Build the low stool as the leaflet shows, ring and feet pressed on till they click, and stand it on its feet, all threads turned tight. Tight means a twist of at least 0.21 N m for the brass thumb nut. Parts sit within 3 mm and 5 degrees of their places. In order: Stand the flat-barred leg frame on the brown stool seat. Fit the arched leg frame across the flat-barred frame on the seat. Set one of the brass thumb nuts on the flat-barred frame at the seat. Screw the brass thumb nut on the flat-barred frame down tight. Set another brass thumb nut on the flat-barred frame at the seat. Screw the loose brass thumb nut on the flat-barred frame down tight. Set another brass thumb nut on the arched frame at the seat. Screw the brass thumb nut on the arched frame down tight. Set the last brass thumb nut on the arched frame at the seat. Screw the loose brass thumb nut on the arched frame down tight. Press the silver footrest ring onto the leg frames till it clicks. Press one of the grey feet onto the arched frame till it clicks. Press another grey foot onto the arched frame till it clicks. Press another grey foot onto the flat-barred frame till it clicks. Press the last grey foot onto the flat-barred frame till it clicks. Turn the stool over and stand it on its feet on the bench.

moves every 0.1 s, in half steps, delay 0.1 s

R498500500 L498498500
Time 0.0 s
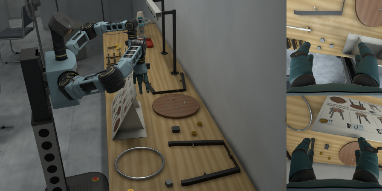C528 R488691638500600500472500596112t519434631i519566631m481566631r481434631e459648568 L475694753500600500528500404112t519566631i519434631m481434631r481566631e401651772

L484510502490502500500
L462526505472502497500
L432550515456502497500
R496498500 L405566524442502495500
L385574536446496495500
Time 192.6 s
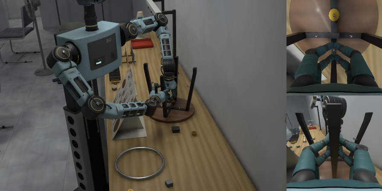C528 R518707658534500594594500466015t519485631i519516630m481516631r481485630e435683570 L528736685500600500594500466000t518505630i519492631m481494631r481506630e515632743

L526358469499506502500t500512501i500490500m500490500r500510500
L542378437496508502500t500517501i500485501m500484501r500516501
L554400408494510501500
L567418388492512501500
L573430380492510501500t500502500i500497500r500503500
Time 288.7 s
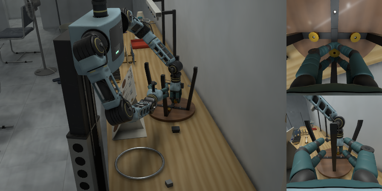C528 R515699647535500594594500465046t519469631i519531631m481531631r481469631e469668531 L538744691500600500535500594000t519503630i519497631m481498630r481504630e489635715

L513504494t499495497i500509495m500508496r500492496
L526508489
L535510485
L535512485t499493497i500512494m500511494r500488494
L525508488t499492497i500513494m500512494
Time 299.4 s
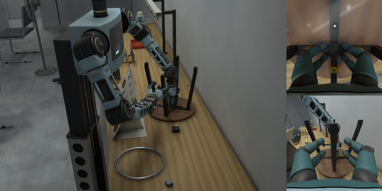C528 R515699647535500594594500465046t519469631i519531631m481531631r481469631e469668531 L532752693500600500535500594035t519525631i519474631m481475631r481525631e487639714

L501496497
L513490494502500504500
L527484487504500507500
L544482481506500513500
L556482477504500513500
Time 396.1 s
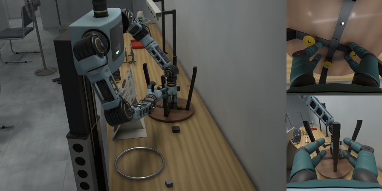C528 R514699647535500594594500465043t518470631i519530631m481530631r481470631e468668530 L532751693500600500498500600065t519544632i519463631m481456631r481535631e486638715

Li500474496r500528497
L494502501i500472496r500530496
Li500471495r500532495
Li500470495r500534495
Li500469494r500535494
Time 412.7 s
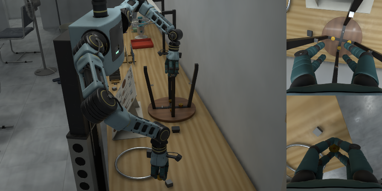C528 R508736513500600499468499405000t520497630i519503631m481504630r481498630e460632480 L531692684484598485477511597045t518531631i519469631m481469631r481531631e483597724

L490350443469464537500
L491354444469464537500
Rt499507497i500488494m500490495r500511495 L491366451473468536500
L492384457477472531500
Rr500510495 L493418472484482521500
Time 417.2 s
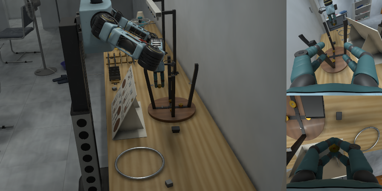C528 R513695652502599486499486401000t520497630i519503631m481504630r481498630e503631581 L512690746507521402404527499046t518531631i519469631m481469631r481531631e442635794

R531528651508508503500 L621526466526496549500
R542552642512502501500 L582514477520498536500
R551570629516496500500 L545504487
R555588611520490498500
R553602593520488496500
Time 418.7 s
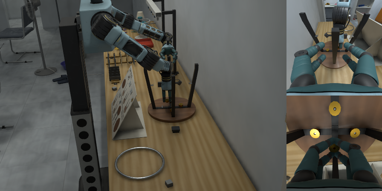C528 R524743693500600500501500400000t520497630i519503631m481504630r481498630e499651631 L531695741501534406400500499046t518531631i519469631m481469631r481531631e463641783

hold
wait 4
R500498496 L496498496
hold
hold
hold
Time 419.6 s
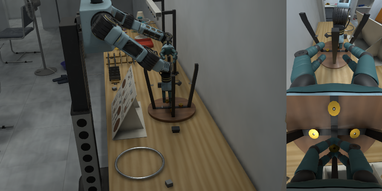C528 R525743693500600500501500400000t520497630i519503631m481504630r481498630e499651631 L531695741501534406400500499046t518531631i519469631m481469631r481531631e463641783

R483502496 L498498496
R469508495
R457512497
R455512497500500502500
R466510498
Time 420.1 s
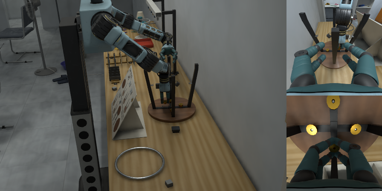C528 R521745692501600500501500400000t520497630i519503631m481504630r481498630e498652629 L531695741501534406400500499046t518531631i519469631m481469631r481531631e463641783

hold
hold
R496498498
hold
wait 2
R498500498
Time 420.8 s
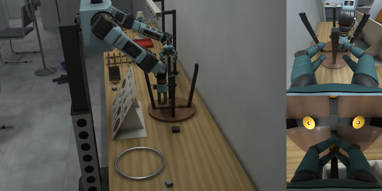C528 R517746692500600500501500400000t520497630i519503631m481504630r481498630e497653629 L531695741501534406400500499046t518531631i519469631m481469631r481531631e463641783

R498504498
R496508498
R496510498502500498500
R496512498
R498512498
R498514498
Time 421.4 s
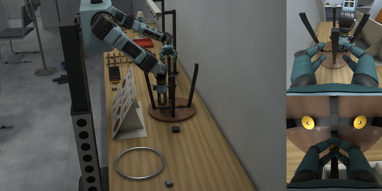C528 R517748693500600500501500400000t520497630i519503631m481504630r481498630e497653629 L531695741501534406400500499046t518531631i519469631m481469631r481531631e463641783

R498514498
R498514498
R498510498
hold
R498498498
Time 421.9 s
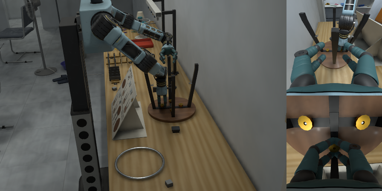C528 R517750693500600500501500400000t520497630i519503631m481504630r481498630e495654631 L531695741501534406400500499046t518531631i519469631m481469631r481531631e463641783

hold
hold
hold
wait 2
L497500488
R500498498500494498500t499500499i500496497m500497498r500502498 L498504478
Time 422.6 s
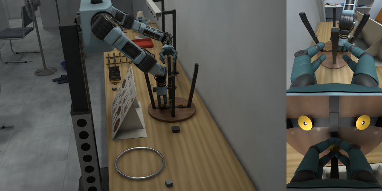C528 R517750693500600500501500400000t520497630i519503631m481504630r481498630e495654631 L531695741501534406400500499046t518531631i519469631m481469631r481531631e463641783

R506498501501468490500t499488501i500509500m500510500r500489500 L496508468
R513496507502436482500t499480501i500520501m500519501r500479501 L496510462
R519494512504412481500t499479501i500521501m500521501r500478501 L496510460
R523494511503400488500t500497500i500507500m500508501r500491501 L497510458
R515496512502396496500i500498500r500502500 L500510462
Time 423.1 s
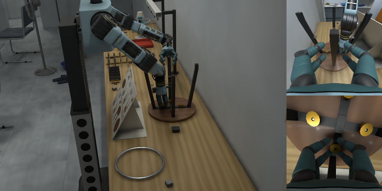C528 R518750694507600502527500404021t519480631i519518632m481518631r481482631e496653631 L531697736501534406400500499046t518531631i519469631m481469631r481531631e463642782

R505498509502408498500t500507500i500494500m500495500r500506500 L500510466t500495500i500505500m500505500r500495500
R500498500502476500500m500494499r500505500
R503498492502554500500m500494499r500505499 L494502487t500495500i500505500m500505500r500494500
R506498483500616500500m500493499r500506499 Lt500495500i500506500m500505500r500494500
R506498479500644500500m500492499r500507499 Lt500495500i500506500m500505500r500494500
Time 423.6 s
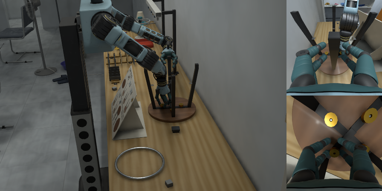C528 R521750695508600506561500421015t519485631i519516631m481520632r481481632e498652631 L531699730501534406400500499037t518526631i519473631m481473631r481527631e463643781

R503498475500654500500m500492498r500508498 Lt500495500i500506500m500505500r500494500
R497500474500656500500m500491498 Lt500495500i500506500m500505500r500494500
R493500477500654498500m500490497r500509497 Lt500495500i500505500m500505500
R489500477498646498500t500495500i500504499m500495497r500504497 Lt500498499i500503499m500503499r500497499
R488498481498630498500 Lt500494498i500509497m500509497r500490497
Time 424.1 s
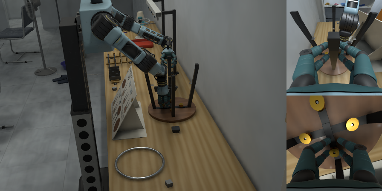C528 R521750691508600497464500407014t519485631i519515631m481519632r481481632e495655631 L531699730501534406400500499022t518519631i519481631m481480631r481519631e463643781

R489498487500600500500i500504500 Lt500490497i500516494m500516495r500484494
R496498496500524500500m500496497 Lt500488496i500520492m500519493r500481492
R502498504500444500500
R507498511500384500500m500496498
R508498515500356500500
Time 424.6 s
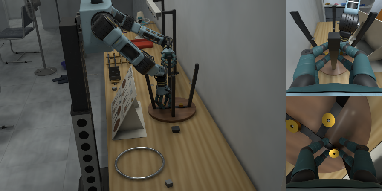C528 R520750689506600493425500434023t519480631i519519631m481519630r481480631e493656631 L531699730501534406400500499014t518515630i519484630m481484630r481515630e463643781

R506498519500348500500 Lm500517493
R502498520500346500500m500497499
R496498521500344500500
R492498519502344500500t500505500i500495500m500500501r500502499
R488498517502342500500t500503499i500494499m500496500r500505499
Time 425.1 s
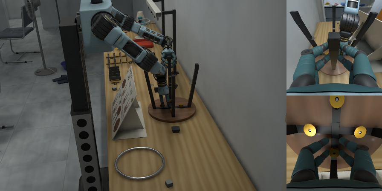C528 R521750693509600501517499401023t519480631i519520631m481519630r481480631e497653632 L531699730501534406400500499014t518515630i519484630m481484630r481515630e463643781

R485498514502358500500t500507498i500488496m500489497r500511497
R492498503500438500500t500510496i500484493m500482494r500518494
R501498494500532500500t500509496i500485493m500481493r500519493
R506498485500606500500i500490495e485516496
R508498481500642500500i500496498
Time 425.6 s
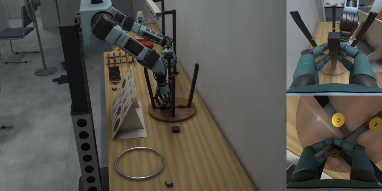C528 R520750696507600507575500434000t519491628i519504626m481519631r481482631e499650632 L531699730501534406400500499014t518515630i519484630m481484630r481515630e463643781

R506498477500652500500t500496502i500505502m500491497r500509497
R503498475500654500500t500493503i500511504m500497499r500503499
R497498474500654498500i500510504
R493498475500656498500t500497501i500504502m500494498r500507498
R487498477500658498500t500499500i500502501m500495499r500506499
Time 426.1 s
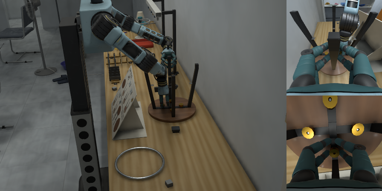C528 R522750692509600499485500401009t519485630i519511629m481520631r481481631e496654631 L531699730501534406400500499014t518515630i519484630m481484630r481515630e463643781

R486500481500642500500t500497500i500505501m500498499r500502499
R491500491500562500500t500496501i500507502m500501500r500499500
R500500502500468500500t500496501i500507501
R507498511500394500500
R508498515500358500500r500501500
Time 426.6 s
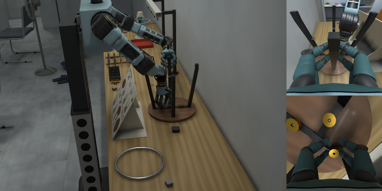C528 R520750689506600493426500433020t519481631i519518631m481520631r481479631e493656631 L531699730501534406400500499014t518514630i519484630m481484630r481515630e463643781

R504498518500348500500
R502498518500348500500r500502500
R498498518500354498500m500499500
R494498519500360500500t500505500i500496500m500495500r500501500
R490498515500372500500
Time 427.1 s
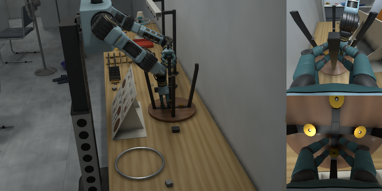C528 R521750693509600501516500401023t519480631i519520631m481521631r481479631e497653631 L531699730501534406400500499014t518515630i519484630m481484630r481515630e463643781

R489498511502386500500m500501500
R491498507502420500500t500500499i500499500m500497499r500504499
Rt500503498i500494498m500490497r500510497
Rt500508497i500487495m500483494r500516494
Rt500511496i500484493m500479492r500520492
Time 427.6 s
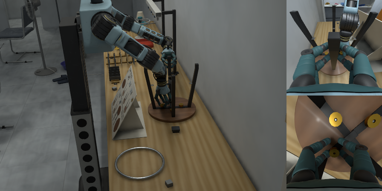C528 R520750696507600507576500435015t519485630i519516630m481520631r481481631e499651632 L531699730501534406400500499014t518514630i519484630m481484630r481515630e463643781

Rt500508497m500480492
hold
R500496496500526500500t500497501i500504501m500490496r500510496
R505496491500572500500t500493503i500509504m500496499r500504499
R508496485500616500500
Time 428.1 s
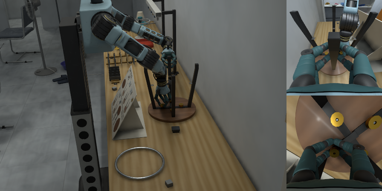C528 R520750696506600507575500434000t519492628i519505626m481518631r481482631e499651632 L531699730501534406400500499014t518514630i519484630m481484630r481515630e463643781

R508496481500642500500t500499500i500500501m500488496r500511496
R506498477500654500500t500507497i500490496m500481493r500518493
R501498476500656500500t500509496i500488494m500480492r500520492
R495498476500656500500t500506497r500519492
R491496477500650498500t500503499
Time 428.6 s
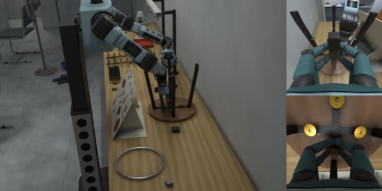C528 R522750692509600500495500400000t519492628i519505627m481518631r481482631e496653631 L531699730501534406400500499014t518514630i519484630m481484630r481515630e463643781

R488496481500638498500t500501500i500497499m500482493r500517494
R486496483500620498500t500496502i500504502m500490497r500510497e480518502
R491498491500566500500t500490503i500512504m500498499r500501499e486512504
R500498500500484500500t500489503i500514504m500501500r500499500
R507498507500410500500m500501500r500499500
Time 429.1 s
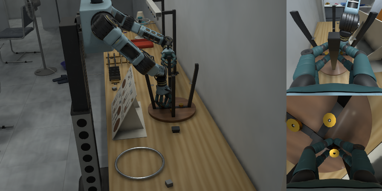C528 R520750689506600493420500440003t519489629i519508628m481519631r481481631e493656631 L531699730501534406400500499014t518514630i519484630m481484630r481515630e463643781

R510498513500366500500i500507502
R508498517500350500500
R504498520500346500500
R498498520500346500500m500499499
R494498519500344500500
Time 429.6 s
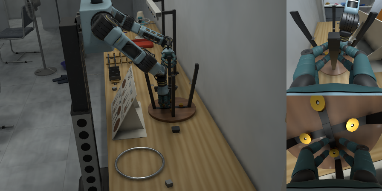C528 R521750691509600498475500403022t519481631i519519631m481521632r481479631e496654631 L531699730501534406400500499014t518514630i519484630m481484630r481515630e463643781

R490498517500344500500t500505500i500495500r500505500
R486498516500342500500t500503499i500496499m500495499r500504499
R489498509500394500500t500506498i500490497m500489497r500510497
R496498498500486500500t500508496i500485494m500482494r500516493
R505498489502574500500t500509496i500484493m500480492r500519492
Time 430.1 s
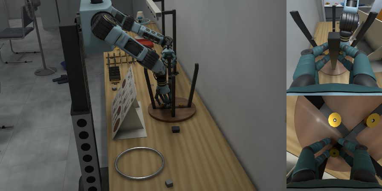C528 R520749696506600507577500437015t519484630i519515630m481519631r481481631e499650632 L531699730501534406400500499014t518514630i519484630m481484630r481515630e463643781

R508498483502628500500
R508498479500648500500t500503499i500495498
R504498477500654500500t500500501i500501500m500485494r500515494
R499498476500654500500t500493503i500510504m500495499r500504499
R493498477500656498500i500511504m500496499r500503499
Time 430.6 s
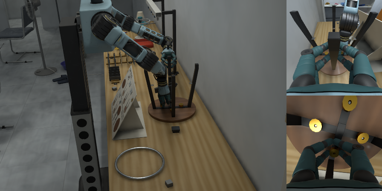C528 R522750693509600502517500401000t519491628i519504626m481518631r481481631e497652631 L531699730501534406400500499014t518514630i519484630m481484630r481515630e463643781

R489498477500658498500t500494502m500497499
R486498479500658500500t500496501i500507502m500498499r500502499
R488498485500606500500t500496501i500506502m500499500r500501500
R496498496500514500500i500505501m500501500r500499500
R505498506500426500500i500504501m500500501e504496504
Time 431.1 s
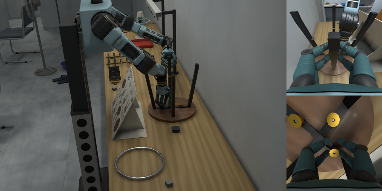C528 R520749689506600493424500435017t519483631i519516630m481520631r481480631e494656631 L531699730501534406400500499014t518514630i519484630m481484630r481515630e463643781

R508498513500372500500t500499500m500499500
R508498517500352500500r500501500
R504498520500346498500m500499500
R500498520500350498500r500502500
R496498519500356500500m500499499
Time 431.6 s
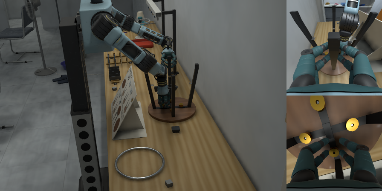C528 R522749692509600499486500401023t519481631i519520631m481521632r481479631e496654631 L531699730501534406400500499014t518514630i519484630m481484630r481515630e463643781

R492498515500366500500t500504500i500495500r500505500
R489498513500378500500r500501500
R489498509502404500500t500501500i500499499m500497499r500503499
R492498505502440500500t500502499i500495498m500492498r500508497
R494500499500470500500t500506497i500489495m500486495r500514494
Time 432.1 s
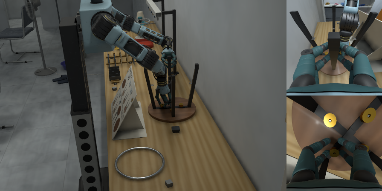C528 R520749696507600506568500427016t519484631i519516631m481521631r481480632e498651632 L531699730501534406400500499014t518514630i519484630m481484630r481515630e463643781

Rt500510496i500483493m500480493r500520492
R498498498
Ri500492497m500481493
Rt500499500i500501500m500485495r500515495
Rt500493503i500510504m500495499r500505499
Ri500511504m500496499r500504499
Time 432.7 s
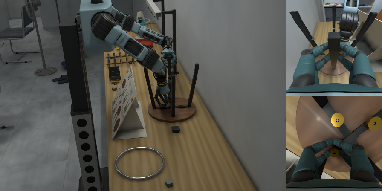C528 R520750696506600507577500437000t519491628i519504626m481518631r481482631e499650632 L531699730501534406400500499014t518514630i519484630m481484630r481515630e463643781

Rt500496501i500506502m500493498r500507498
Rt500504498i500494498m500485495r500515495
R496498498t500509496i500487494m500480492r500520492
Rm500481492
Rt500504498i500493497
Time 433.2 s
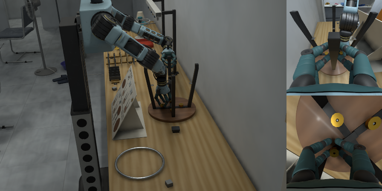C528 R520749696506600507577500437001t519489628i519507627m481518631r481482631e499650632 L531699730501534406400500499014t518514630i519484630m481484630r481515630e463643781

Rt500499500i500500501m500485494r500515494
Rt500493503i500510504m500495499r500505499
R498498498500508500500t500493503i500510504m500496499r500504499
R503498494502550500500t500496502i500506502m500493498r500507498
R507500487502596500500t500504498i500495497m500485494r500515494
R508500481502634500500t500509496i500488494m500480492r500519492
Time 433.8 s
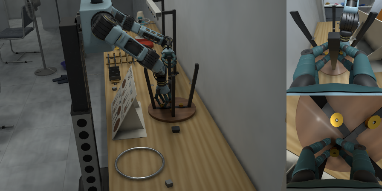C528 R520749696507600507573500432011t519485630i519512629m481520631r481481631e499651632 L531699730501534406400500499014t518514630i519484630m481484630r481515630e463643781

R506500477500652500500r500519492
R501500476500658500500i500493497
R497500474500658500500t500499500i500500501m500485494r500515494
R491500477500652498500t500493503i500510504m500495499r500505499
R488500479500644498500t500493503i500510504m500496499r500503499
